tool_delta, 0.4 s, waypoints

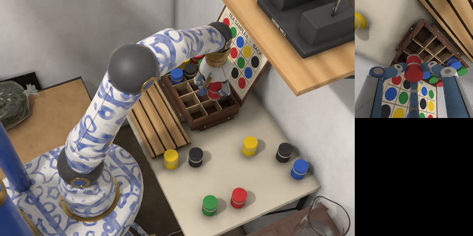R 122 1057 861, 6 98 18, -56 -12 82, 34, tips 0 -25 146, 22 12 145, -22 13 146. Base. Camera 2054, 1 82 57, 100 -1 0

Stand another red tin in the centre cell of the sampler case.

R499586525498501488485t500521490i475485486m525485486 B500500500
